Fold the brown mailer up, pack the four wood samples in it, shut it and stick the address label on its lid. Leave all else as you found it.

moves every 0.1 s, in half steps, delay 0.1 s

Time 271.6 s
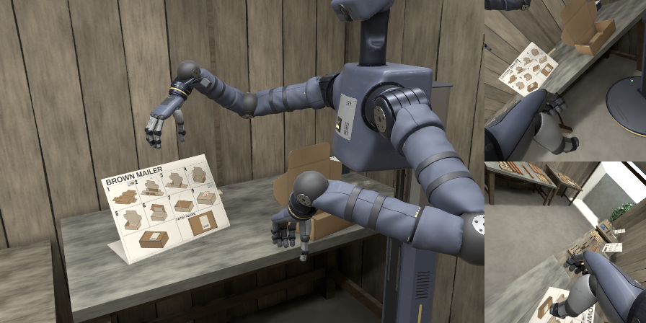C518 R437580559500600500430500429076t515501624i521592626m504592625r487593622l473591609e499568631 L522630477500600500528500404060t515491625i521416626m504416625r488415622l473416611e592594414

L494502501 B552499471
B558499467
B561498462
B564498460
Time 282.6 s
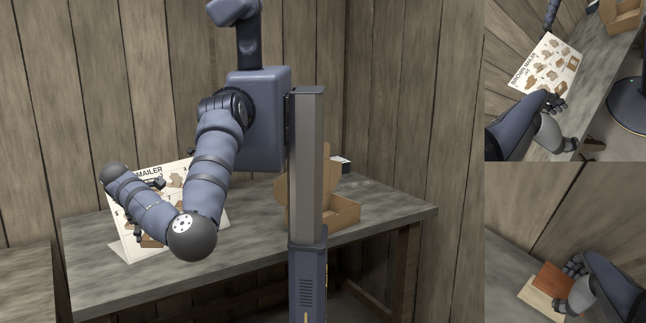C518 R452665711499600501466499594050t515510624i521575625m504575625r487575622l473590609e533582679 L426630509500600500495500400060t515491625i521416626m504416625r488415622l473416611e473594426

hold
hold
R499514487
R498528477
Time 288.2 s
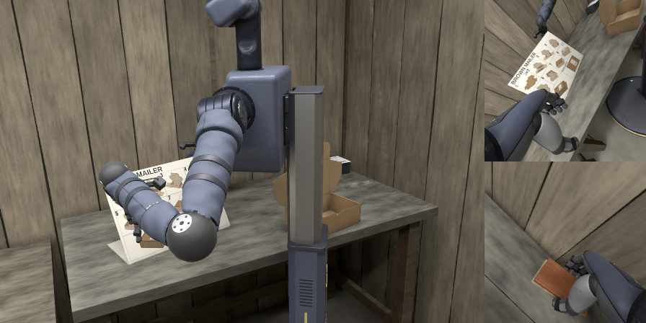C518 R437648685500600501435499576050t515512624i521577626m504577625r487576621l472590609e529578682 L426630509500600500495500400060t515491625i521416626m504416625r488415622l473416611e473594426

R449432433500462500500
R446434432500462500500t499519497
R446434432497462499500
R448432432497462499500
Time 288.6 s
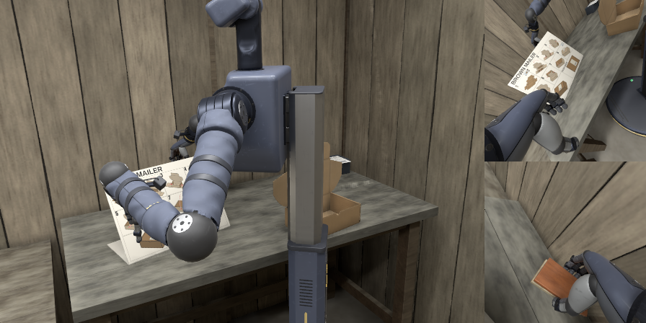C518 R425633670500600501416499554050t515512624i521577626m504577625r487576621l472590609e522581682 L426630509500600500495500400060t515491625i521416626m504416625r488415622l473416611e473594427

R449432433500462500500
R449434433500462500500
R446434432498462501500
R446432432498462501500
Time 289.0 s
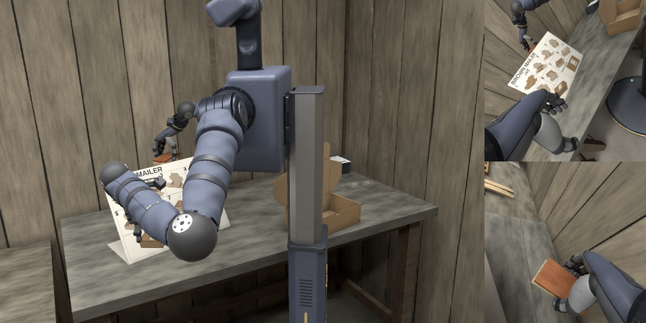C518 R414618655500600501404500527050t514512624i521577626m504577625r487576621l472590609e508586680 L426630509500600500495500400060t515491625i521416626m504416625r488415622l473416611e473594426

R449432433500462500500
R449432433500462500500
R448432432498464501500
R446432432498464501500
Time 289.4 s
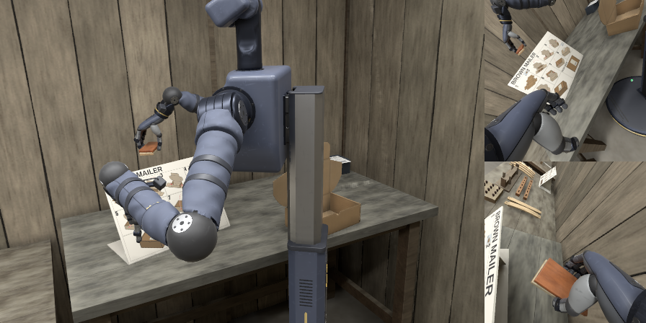C518 R402603639500600501400500497050t514512624i521577626m504577625r487576621l472590609e488588675 L426630509500600500495500400060t515491625i521416626m504416625r488415622l473416611e473594426

R447434434500462500500
R449434433500462500500
R453438438500466500500
R471460461498480501500
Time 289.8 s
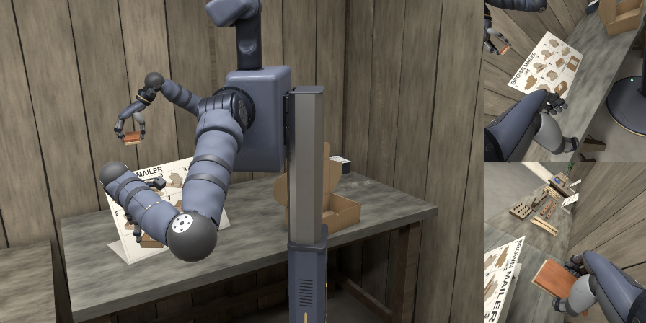C518 R390589624500600500405500469050t514512624i521577626m504577625r487576621l472590609e468582667 L426630509500600500495500400060t515491625i521416626m504416625r488415622l473416611e473594426

R491486486498494501500
hold
hold
hold
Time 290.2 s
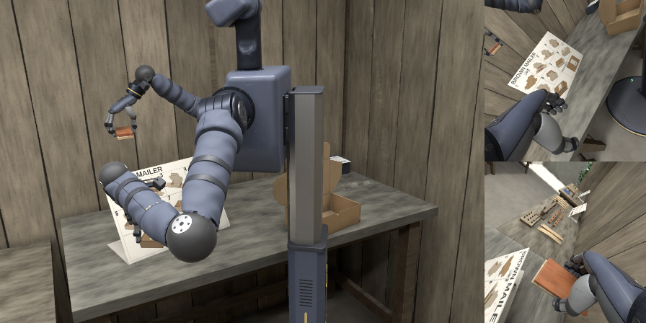C518 R388585621500600500407500463050t514512624i521577626m504577625r487576621l472590609e466582666 L426630509500600500495500400060t515491625i521416626m504416625r488415622l473416611e473594426

hold
B498500500
B490500499
B480500495
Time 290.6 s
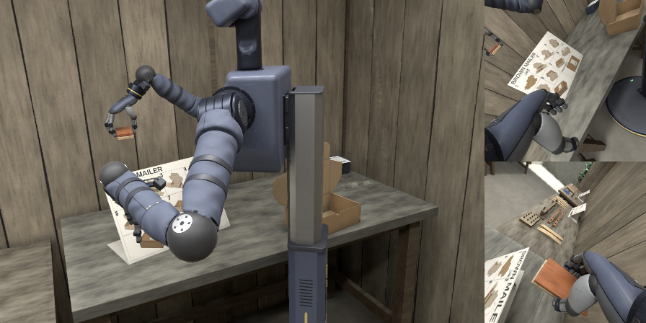C518 R388586620500600500407500463050t514512624i521577626m504577625r487576621l472590609e466582665 L427631508500600500496500400060t515491625i521416626m504416625r488415622l473416611e476594426

Ri499490498m501495499r501498500 B469501487
B459501481
B451502481
B445502481
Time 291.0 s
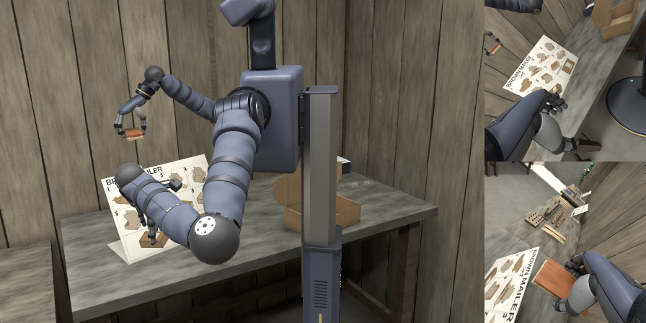C518 R403586617500600500407500463050t514512624i521577625m504577625r488577622l472590609e485582662 L442630505500600500496500400060t515491625i521416626m504416625r488415622l473416611e491594422

B440503482
B436503483
B435503485
B435503487
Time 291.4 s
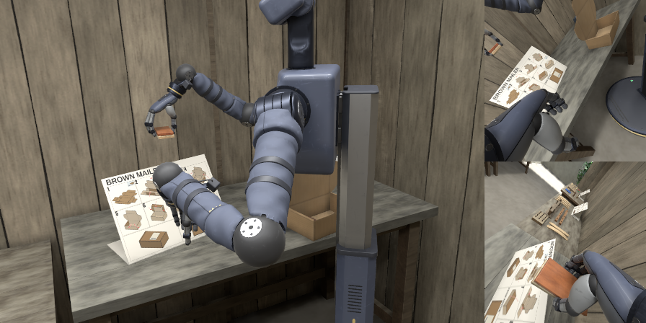C518 R433586616500600500406500467050t514512624i521577625m504577625r488577622l472590609e517582657 L467630502500600500492500400060t515491625i521416626m504416625r488415622l473416611e513594417

B437503489
B441503491
B447503494
B455503496
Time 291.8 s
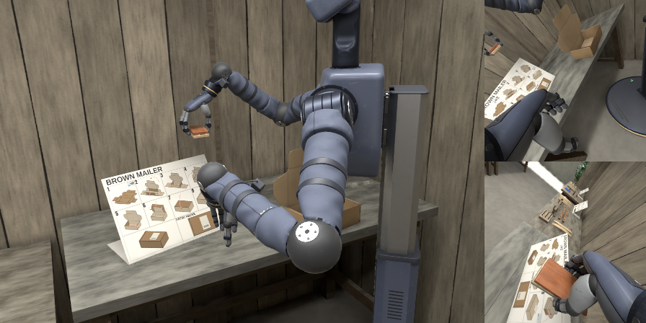C518 R463585612500600500404500471050t514512624i521577625m504577625r488577622l472590609e546582651 L492630498500600500488500401060t515491625i521416626m504416625r488415622l473416611e534594411

B464502499
B473502501
B484502502
B494502501
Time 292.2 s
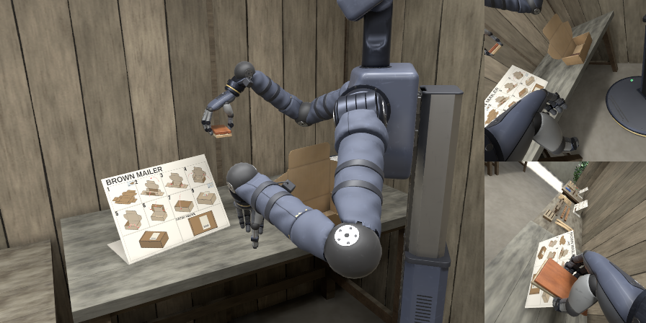C518 R478585609500600500404500472050t514512624i521577625m504577625r488577622l472590609e559582647 L506630494500600500486500401060t515491625i521416626m504416625r488415622l473416611e545594408

B497502494
R495502503 B493502481
B488502468
R512494503 B484503459
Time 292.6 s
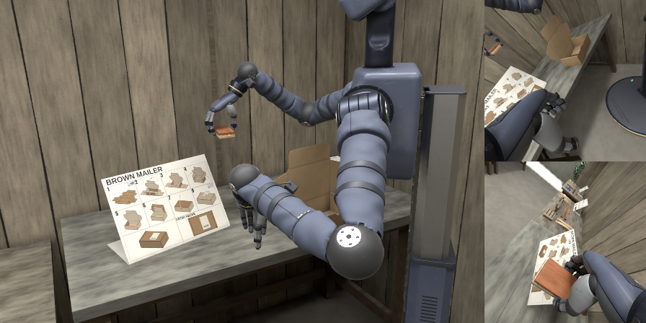C518 R482586613501600500403500476050t514512624i521577625m504577625r488577622l472590609e569582648 L506631497500600500483500401060t515491625i521416626m504416625r488415622l473416611e542594410

Rt501519498 B480503452
L503498501 B477503447
R499500498 B474503442
B472503437
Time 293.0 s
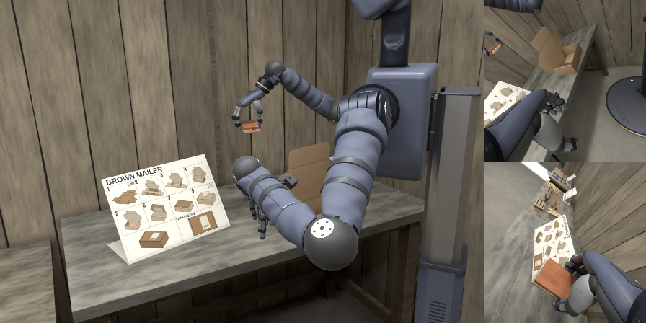C518 R510585629500600500400500493050t514512624i521577625m504577625r488577622l472590609e603582648 L513630510500600500466500406060t515491625i521416626m504416625r488415622l473416611e531594419

L502500499 B471503435
B471503435
B471503436
R500500500 B472503438
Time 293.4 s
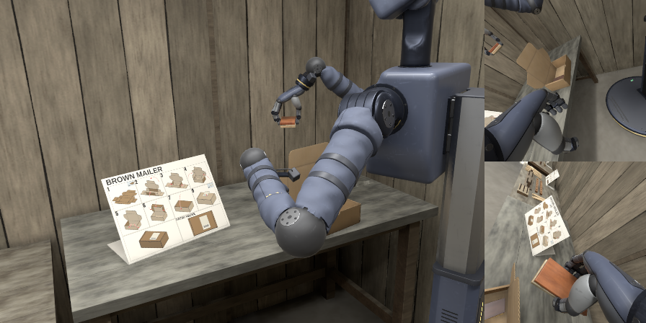C518 R549585641500600500401500517050t514512624i521577625m504577625r488577622l472590609e644582638 L524630525500600500445500417060t515491625i521416626m504416625r488415622l473416611e520594432

B475502443
R497498499 B477502451
B480502457
R497500499 B484501465
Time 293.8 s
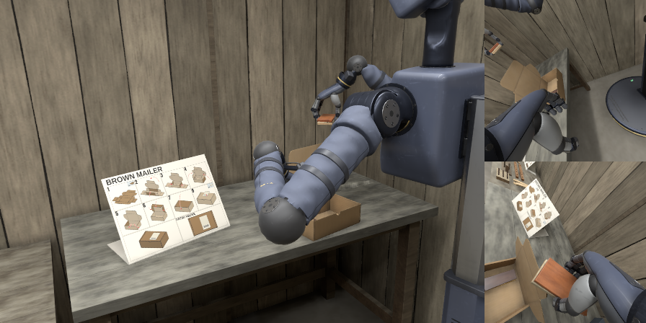C518 R584585643500600500407500536050t514512624i521577625m504577625r488577622l472590609e674582623 L536630535500600500429500429060t515491625i521416626m504416625r488415622l473416611e515594444

B488501475
R496500500 L497502499 B493501483
R494500501 B497501493
hold
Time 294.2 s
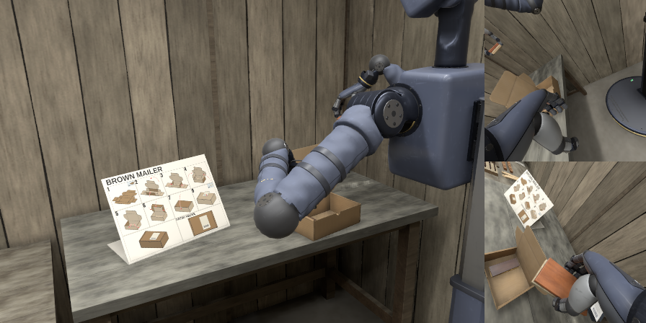C518 R597585642500600500409500542050t514512624i521577625m504577625r488577622l472590609e683582617 L542630537500600500424500435060t515491625i521416626m504416625r488415622l473416611e514594446

L498500501
hold
hold
hold
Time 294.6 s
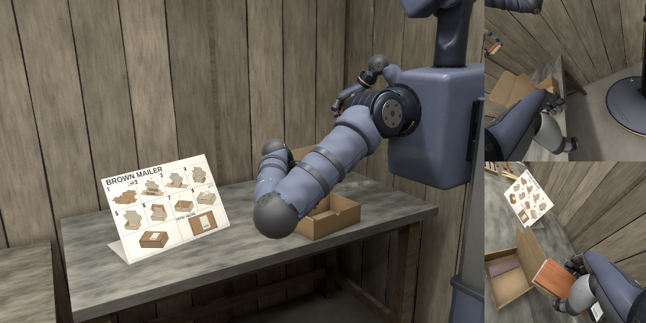C518 R596585642500600500409500542050t514512624i521577625m504577625r488577622l472590609e682582617 L541630537500600500425500434060t515491625i521416626m504416625r488415622l473416611e514594446

hold
hold
hold
hold
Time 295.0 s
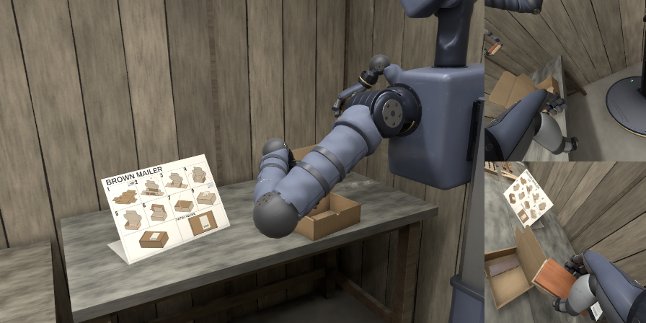C518 R596585642500600500410500543050t514512624i521577625m504577625r488577622l472590609e683582617 L541630537500600500424500435060t515491625i521416626m504416625r488415622l473416611e514594447

Rt502519498i500490499m500494499r499498500 B500500500
L503498501502500499500
L508496507505502497500
L514490516510504493500e499502503
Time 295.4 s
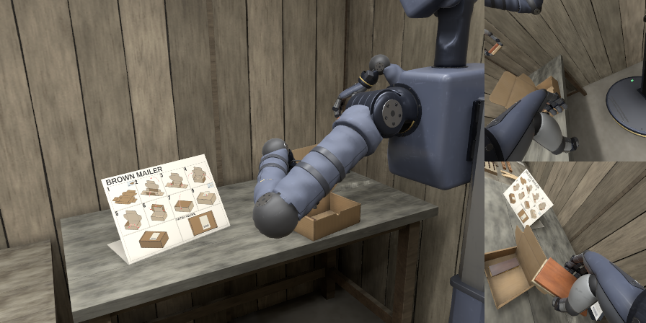C518 R597585642500600500410500543050t516512624i521577626m504577625r487577622l472590609e683582617 L542630538500600501424501435060t515491625i521416626m504416625r488415622l473416611e514594447

L522482523516506488500e497500504
L529476533524506485500e500504504
L535466541529506482500e503508505
L538454548535506477500e503510507
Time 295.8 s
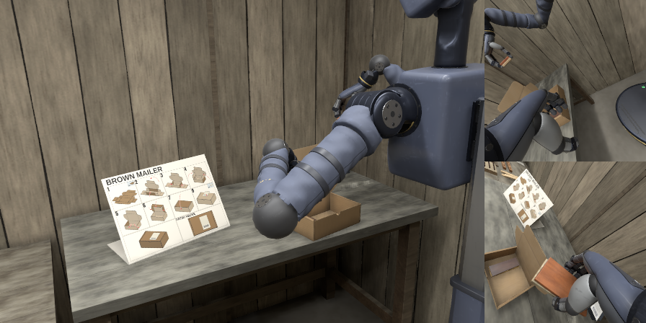C518 R597585642500600500410500543050t516512624i521577626m504577625r487577622l472590609e683582617 L548626545510598515422518440060t515491625i521416626m504416625r488415622l473416611e514595448

Rt499518497r501498500 L540444552541504474500e503512507
L536436558545498473500e502514510
L529424562548494471500e503514512
L521414563550488470500e504514514
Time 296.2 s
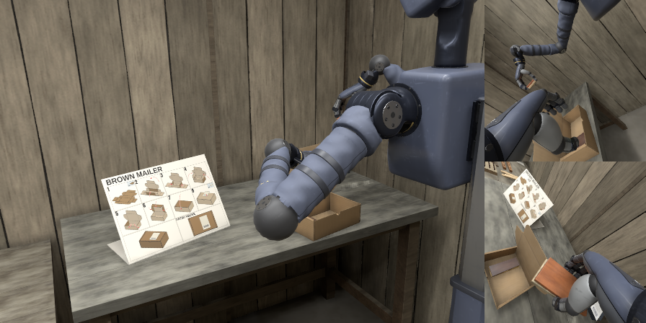C518 R597585642500600500410500543050t515512624i521577626m504577625r488577622l472590609e683582617 L557612558529585545428550451060t515491625i521416626m504416625r488415622l473416611e514598451

L507410563550482470500e505516515
L492410563547474469500e506518517
L474412563543466469500e507520519
L456422558537460470500e507520519
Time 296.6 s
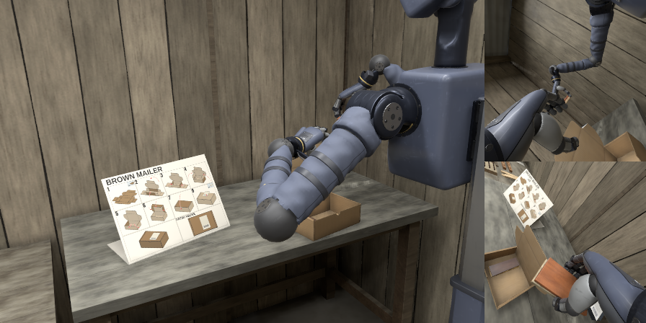C518 R597585642500600500410500543050t515512624i521577626m504577625r488577622l472590609e683582617 L557590574534555576450579465060t515491625i521416626m504416625r488415622l473416611e514601455

L442438556528454471500e506520522
L432458552518450472500e507520523
L425482546505450473500
L425508542492450477500e507518525
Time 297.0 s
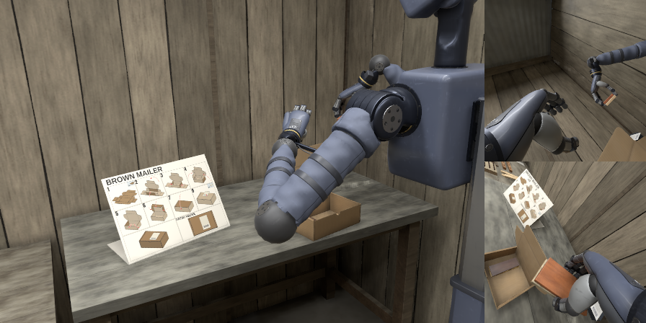C518 R597585642500600500410500543050t515512624i521577626m504577625r488577622l472590609e683582617 L542578586513535593481593468060t515491625i521416626m504416625r488415622l473416611e515604460

L430532535480452481500e504514527
L442554527468456484500e504514527
L457572516461464487500e504514527
L472584506454472491500e503512525
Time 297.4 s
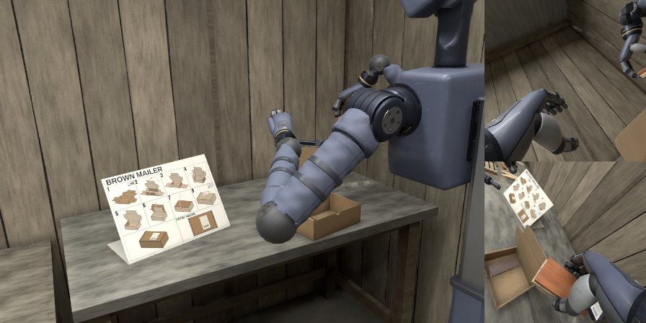C518 R597585642500600500410500543050t515512624i521577626m504577625r488577622l472590609e683582617 L527587593488551585507586450060t515491625i521416626m504416625r488415622l473416611e516607466

L488590499447480491500e501510526
L504588489447488491500e501508526
L511580482450494488500e502508523
L514562478457494478500e502506523
